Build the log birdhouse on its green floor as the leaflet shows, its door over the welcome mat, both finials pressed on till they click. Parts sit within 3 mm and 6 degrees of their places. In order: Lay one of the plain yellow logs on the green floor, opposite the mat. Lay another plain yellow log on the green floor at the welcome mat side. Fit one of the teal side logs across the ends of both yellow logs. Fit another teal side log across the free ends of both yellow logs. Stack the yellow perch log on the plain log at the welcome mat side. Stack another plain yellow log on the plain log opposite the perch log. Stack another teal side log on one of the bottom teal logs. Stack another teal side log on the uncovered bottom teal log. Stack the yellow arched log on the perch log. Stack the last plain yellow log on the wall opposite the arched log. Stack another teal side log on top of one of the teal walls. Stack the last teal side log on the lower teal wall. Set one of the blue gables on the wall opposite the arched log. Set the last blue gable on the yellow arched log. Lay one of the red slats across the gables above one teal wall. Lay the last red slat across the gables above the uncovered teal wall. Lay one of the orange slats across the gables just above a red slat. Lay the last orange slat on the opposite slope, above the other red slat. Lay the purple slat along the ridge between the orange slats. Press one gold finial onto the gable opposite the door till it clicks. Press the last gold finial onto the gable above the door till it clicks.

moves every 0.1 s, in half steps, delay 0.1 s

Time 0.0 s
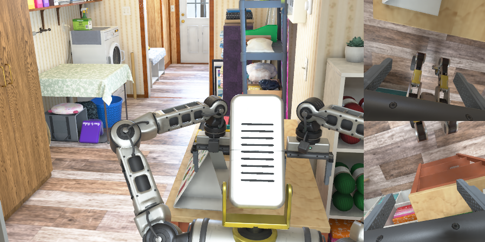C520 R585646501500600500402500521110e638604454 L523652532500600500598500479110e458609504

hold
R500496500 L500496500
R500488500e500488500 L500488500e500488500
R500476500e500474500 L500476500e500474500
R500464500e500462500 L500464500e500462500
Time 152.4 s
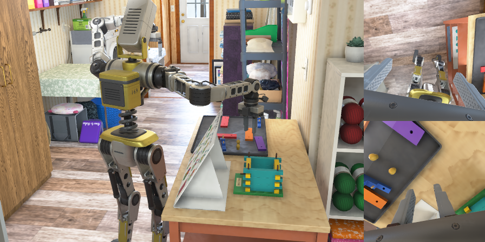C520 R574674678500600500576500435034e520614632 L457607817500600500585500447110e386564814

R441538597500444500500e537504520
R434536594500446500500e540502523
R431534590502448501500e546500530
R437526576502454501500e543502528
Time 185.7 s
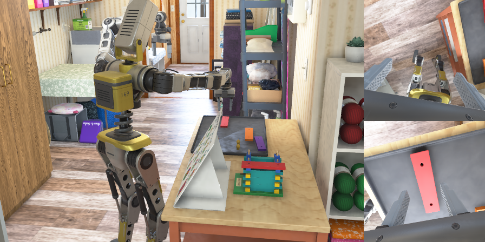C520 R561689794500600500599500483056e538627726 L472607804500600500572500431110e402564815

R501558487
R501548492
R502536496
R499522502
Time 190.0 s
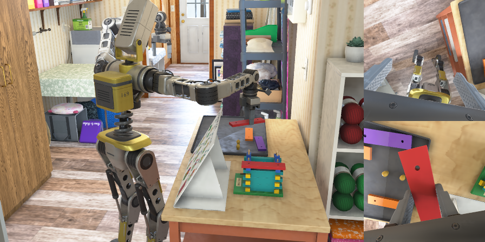C520 R576662667500600501525501403039e519611620 L472607804500600500572500431110e402564815

R513498373497530501500e455498473
R515498374498530499500
R515500374500530500500
R514502376500530500500
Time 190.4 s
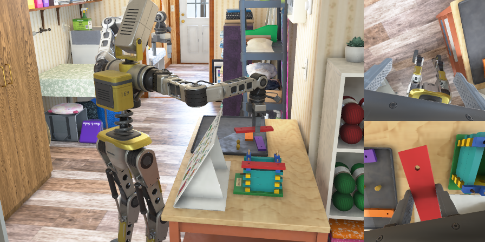C520 R579661640500600500503500400039e511611615 L472607804500600500572500431110e402563815

R512500392498526499500
R509500415498520499500
R507500440498514499500
R506500464498510499500
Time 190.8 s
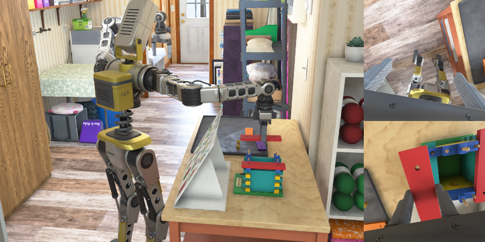C520 R581661619500600501485500401039e509610615 L472607804500600500572500431110e402563815

R505498483
Re502510501
hold
R499500502
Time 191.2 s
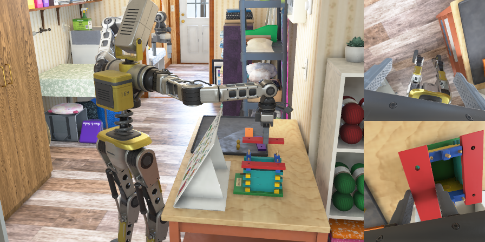C520 R582661615500600500482500402039e510611615 L472607804500600500572500431110e402564815

R499504502
R501530503
R504554502
R504548502
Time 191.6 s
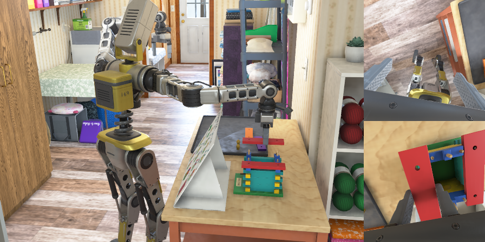C520 R582666616500600499482499402039e510611615 L472607804500600500572500431110e402564815

R500530500
R500526500
R500530500
R500524500
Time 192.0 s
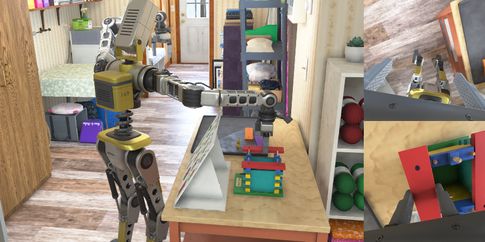C520 R582673616500600500482500402039e510612615 L472607804500600500572500431110e402564815

R499514502
hold
hold
hold
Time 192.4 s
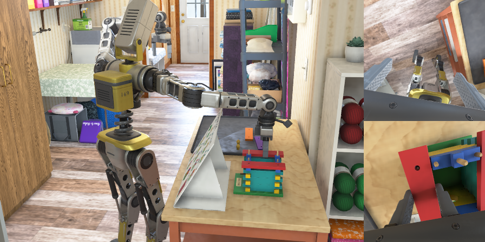C520 R582676615500600499482500402039e510612615 L472607804500600500572500431110e402564815

R499500502502500501510
R499500502502500501509
R500500500
hold
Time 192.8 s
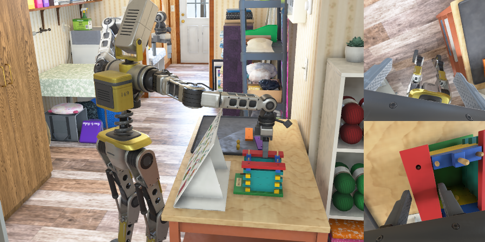C520 R582676616500600500482500402048e510612615 L472607804500600500572500431110e402564815

R501486498
R501464498
R500444515498494499500
R502436544500480500500e504496502
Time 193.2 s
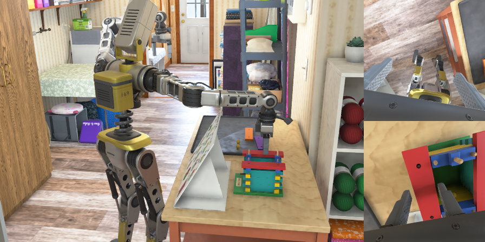C520 R582669617500600500483500401048e510611615 L472607804500600500572500431110e402564815

R503446577500468500500e513502505
R506470606500460500500
R507490626500456500508
R506498632499456502500
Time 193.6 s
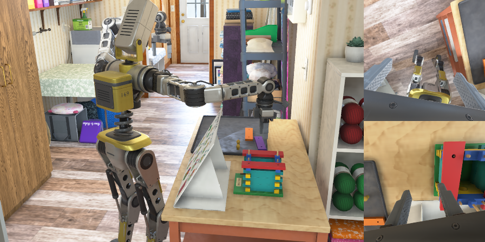C520 R583661637501600500511500401056e514611617 L472607804500600500572500431110e402564815

R506502632499456502500
R507506630502456501500
R506516628502456501500
R506524628502456501500
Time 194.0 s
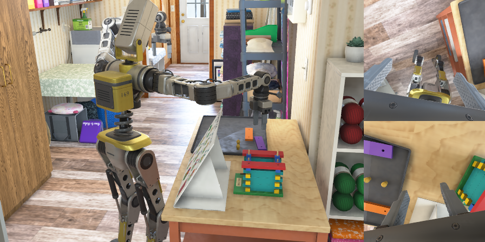C520 R585663665500600500542500409056e525612625 L472607804500600500572500431110e402564815

R507532626500456500500
R505538625501456498500
R506542623501456498500
R507546621502456501500
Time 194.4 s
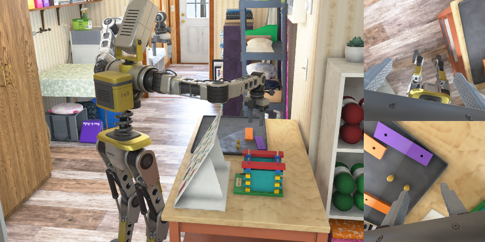C520 R586671692500600500569499428056e538615638 L472607804500600500572500431110e402564815

R507546621502456501500e554516585
R507544621500456500500
R506538623501456498500
R506540623501456498500
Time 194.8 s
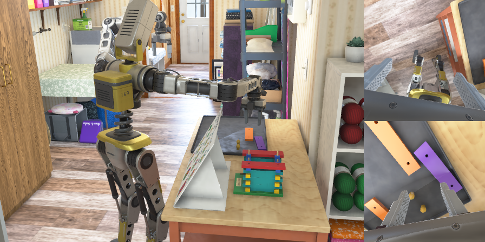C520 R587680719500600500589500455056e549619658 L472607804500600500572500431110e402564815

R505534614501460498500
R506524597500466500500
R505512573500474500500
R502504548503484499500
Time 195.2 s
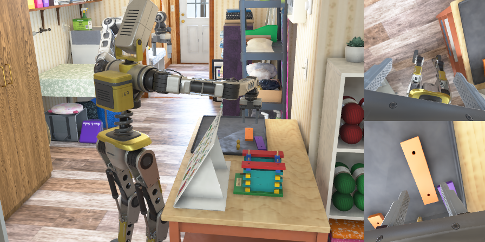C520 R588686740499600499598500479056e552623678 L472607804500600500572500431110e402564815

R502502527503492499500
R502500512500496500500
hold
hold
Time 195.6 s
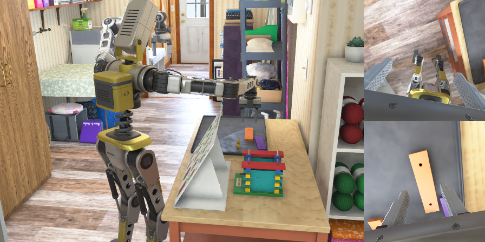C520 R588686743500600500599500483056e553623681 L472607804500600500572500431110e402564815

hold
R499526493
R498550488
R497562486
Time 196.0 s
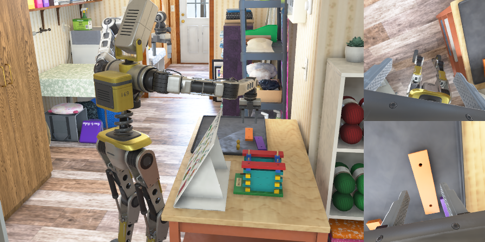C520 R588691742500600500599500483056e552625681 L472607804500600500572500431110e402564815

R498558488
R499548493
R499536497
R500522500
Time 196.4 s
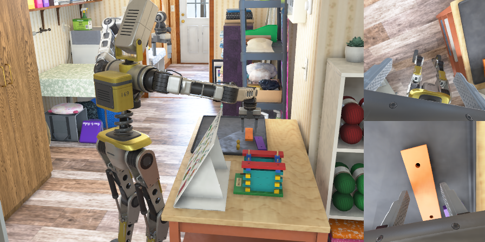C520 R588701740500600500599500483056e552629681 L472607804500600500572500431110e402564815

R500514500
hold
hold
R500500500501500498460
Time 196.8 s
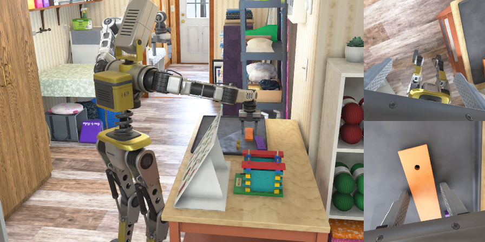C520 R588703740500600500599500483056e551630681 L472607804500600500572500431110e402564815

R500500500501500498460
R500500500500500500460
R500500500499500502490
R500500500500500500490
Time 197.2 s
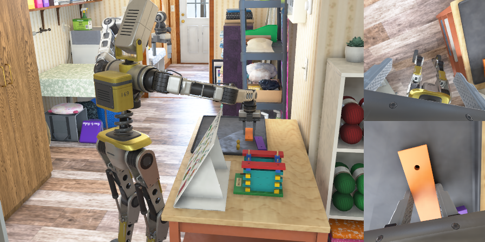C520 R588703740500600500599500483039e551630681 L472607804500600500572500431110e402564815

R500500500500500500490
hold
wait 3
R500476500500502500500
R499450497500508500500
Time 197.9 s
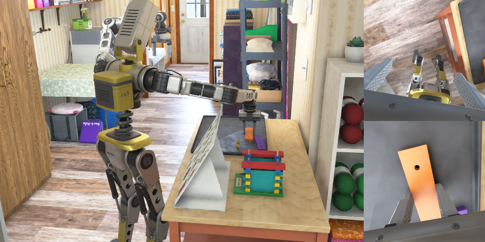C520 R588703740500600500599500483039e552629680 L472607804500600500572500431110e402564815

R499428482500516500500
R497420460500526500500
R495426427500532500500
R493442400500534500500
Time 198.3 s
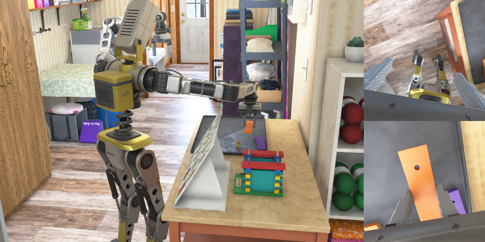C520 R587688735501600500595499469039e551623669 L472607804500600500572500431110e402564815

R491460384499536502500
R491470380499536502500
R491474380499536502500
R491470380499536502500
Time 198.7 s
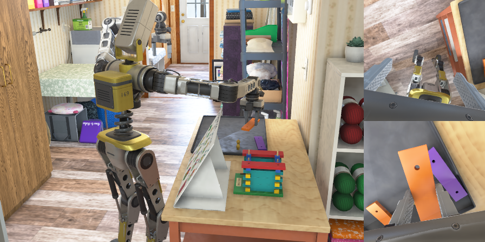C520 R586679710501600500584499445039e544618647 L472607804500600500572500431110e402564815

R493464380499536502500
R492460382500536500500
R492460382500536500500
R492462382500536500500e440486436
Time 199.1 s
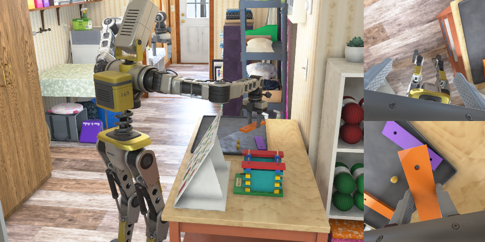C520 R584671684500600500566500425039e532613631 L472607804500600500572500431110e402564815

R492464382499534502500e440494445
R493468380499534502500
R492474378500536500500
R492480378498536499500
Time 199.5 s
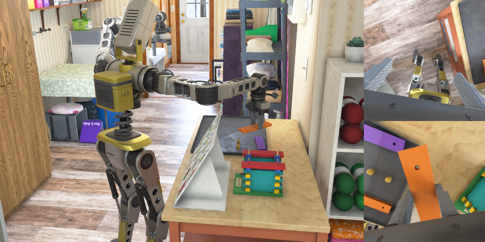C520 R582664659500600501544501410039e519611620 L472607804500600500572500431110e402564815

R492486378498536499500
R492494378499536502500e455496477
R492498376500536500500e462500482
R492500376500536500500e473504487
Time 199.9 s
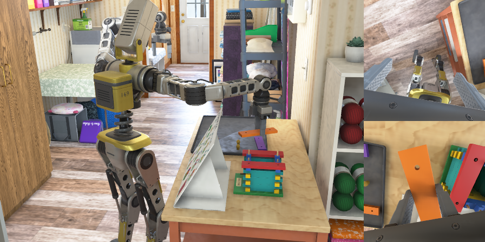C520 R580662633500600501518501402039e509610615 L472607804500600500572500431110e402564815

R492500376498536499500
R491500380498534499500
R493500396498530499500
R495500416498524499500
